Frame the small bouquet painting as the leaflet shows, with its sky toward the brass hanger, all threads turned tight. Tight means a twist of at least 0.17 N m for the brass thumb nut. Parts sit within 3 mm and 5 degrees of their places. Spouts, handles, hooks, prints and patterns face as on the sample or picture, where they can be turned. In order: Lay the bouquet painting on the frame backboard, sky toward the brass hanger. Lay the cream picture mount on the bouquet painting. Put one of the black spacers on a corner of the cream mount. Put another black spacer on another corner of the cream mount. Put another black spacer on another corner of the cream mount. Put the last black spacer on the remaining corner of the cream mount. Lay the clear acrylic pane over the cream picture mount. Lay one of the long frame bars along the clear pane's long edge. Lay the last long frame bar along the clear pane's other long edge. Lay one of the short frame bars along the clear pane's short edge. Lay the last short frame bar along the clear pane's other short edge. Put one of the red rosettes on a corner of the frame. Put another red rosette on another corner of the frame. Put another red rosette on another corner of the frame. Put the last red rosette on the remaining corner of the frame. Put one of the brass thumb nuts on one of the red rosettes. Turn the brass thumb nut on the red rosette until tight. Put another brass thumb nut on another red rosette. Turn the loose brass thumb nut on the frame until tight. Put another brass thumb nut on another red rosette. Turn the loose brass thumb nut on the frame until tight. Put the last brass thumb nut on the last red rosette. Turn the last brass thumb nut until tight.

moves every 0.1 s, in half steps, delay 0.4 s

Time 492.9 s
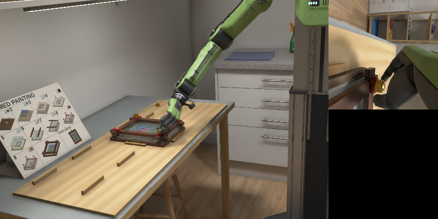C517 R485638633425564487517500401016t515525624i515569625m507543574r490540566e560556692

hold
R502500499500502497500t500503500i500501500
R499500498501510492500t500503500
R498498497501524484500
R497496492501544474500t500503500
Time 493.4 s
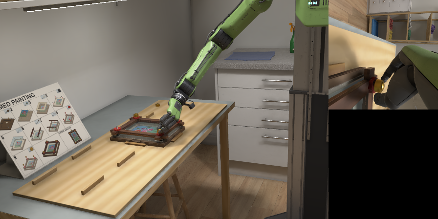C517 R485638633425564487517500401012t515528624i515567625m507543574r490540566e560556692

R496496491499568468500t501500500i500499500
R494494489493584468500t501506498i501492498m500500498r500500499
R494494489488594471500t501513496i502486496m500500497r500500497
R494496492485598476500t502516495i503485496m500500497
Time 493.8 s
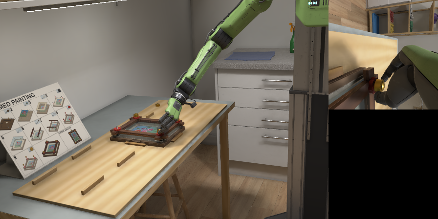C517 R485638633431573501498500400010t515530624i515568625m507543574r490540566e559555693

R491496494483598480500i502486496m500500497r500500497
R492496496481598484500t503516495m500500497r500500497
R492496499479600488500m500500497
R491496502477600492500m500500497r500500497
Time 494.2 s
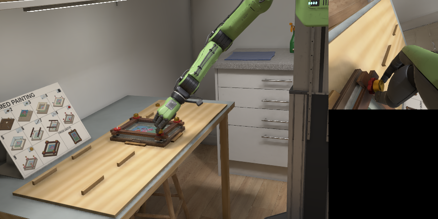C517 R484638632461587532436500423008t514531624i516564624m507543572r490540563e559559686

R491496502476600498500m500500497r500501497
R494496502478600501500
R495496504481600504500i502488497m500500497r500501498
R495496504483602508500
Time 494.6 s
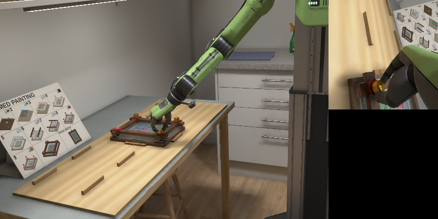C517 R484638632495594533401500486008t514531624i516563624m507543568r490540560e557565672

R495496504486602511500
R495498504490600513500t505517495m500501498r500501499
R496498505492598513500
R498498504496576511500
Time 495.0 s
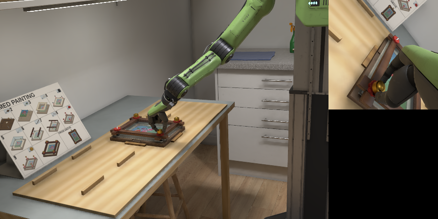C517 R484638632511598516418500558008t513530624i516563625m507543565r490541557e554565656

R497498502498536507500t508517495i501490497m500501499r500501499
R497498502t508518494i501489496
R497498502500500500500
hold
